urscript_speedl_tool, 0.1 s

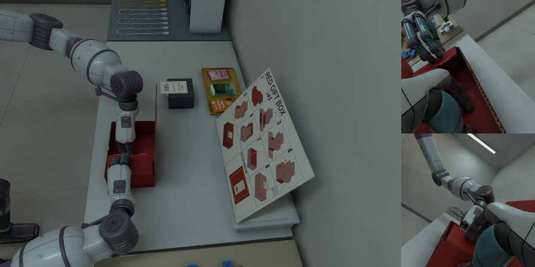R -191 865 513, -6 77 64, -7 -64 76, 51, tips 21 22 154, 30 94 155, 5 93 154. L -208 925 684, -3 98 19, -12 -20 97, 31, tips 21 -33 154, 30 -84 155, 6 -84 154. Base. Camera 953, 6 77 63, 100 -8 0

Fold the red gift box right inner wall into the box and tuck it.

speedl(in_tool([0.006, -0.014, 0.026, 0.63, 0.01, -0.03]), a=5) # right
rq_move(143) # right
set_thumb([0.000, 0.000, 0.000]) # right
set_index([0.000, 0.000, 0.000]) # right
set_middle([0.000, 0.000, 0.000]) # right
speedl(in_tool([0.000, 0.000, 0.000, 0.00, 0.00, 0.00]), a=5) # left
rq_move(169) # left
set_thumb([0.000, 0.000, 0.000]) # left
set_index([0.000, 0.000, 0.000]) # left
set_middle([0.000, 0.000, 0.000]) # left
set_base([0.000, 0.000, 0.00])
